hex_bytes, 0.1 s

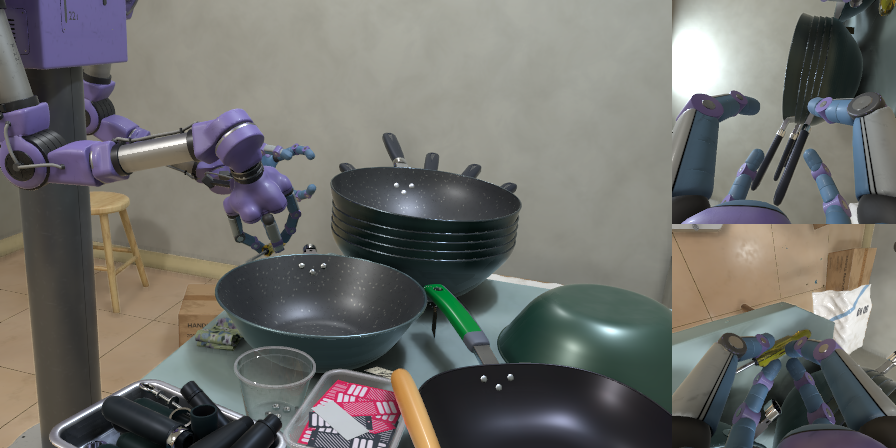R -103 425 1281, 25 85 47, 89 -39 23, 29, tips 0 -31 184, 17 -1 179, 0 18 179, -18 -1 179. L -74 342 1548, 77 -21 -61, -38 61 -69, 92, tips 0 56 179, 56 0 179, 0 -56 179, -55 0 179. Camera 521, 2 29 96, 100 -5 0

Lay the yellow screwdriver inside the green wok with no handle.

7A18417147A27E7856EE2800800800800800800800800800800800800800800800800800800877800800800800800800800800800800800800
